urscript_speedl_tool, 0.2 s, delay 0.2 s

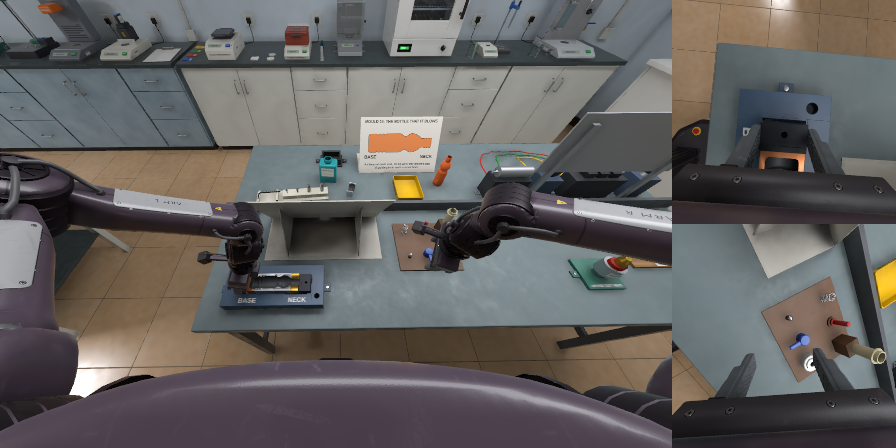R 268 548 304, 4 94 34, 33 -34 88, 70. L -289 650 266, -35 94 0, -1 0 100, 56. Base. Head 0 53. Camera 721, 0 80 59, 100 0 0

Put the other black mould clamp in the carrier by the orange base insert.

speedl(in_tool([0.000, 0.000, 0.000, 0.00, 0.00, 0.00]), a=5) # right
rq_move(93) # right
speedl(in_tool([0.000, 0.000, 0.003, 0.00, 0.00, 0.00]), a=5) # left
rq_move(149) # left
set_base([0.000, 0.000, 0.00])
set_head([0.00, 0.00])
